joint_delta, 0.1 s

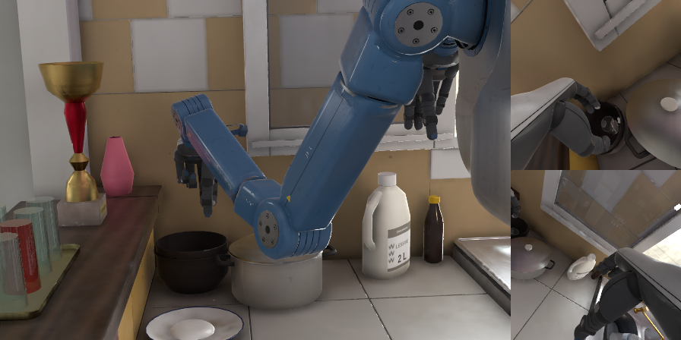R joints 89 18 -90 121 53 -98 100, 596 89 440, 0 0 -100, 100 0 0, 136, tips 21 -15 175, 30 148 177, 6 149 178, -18 150 173, -40 147 146. L joints 26 17 25 88 21 -83 -24, 780 576 236, 3 0 -100, -100 0 -3, 72, tips 22 -20 177, 33 -113 178, 9 -113 178, -14 -57 94, -31 -56 84. Torso joints 615. Camera -966 526 670, 98 -4 -20, -5 -100 -3

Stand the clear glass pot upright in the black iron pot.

done
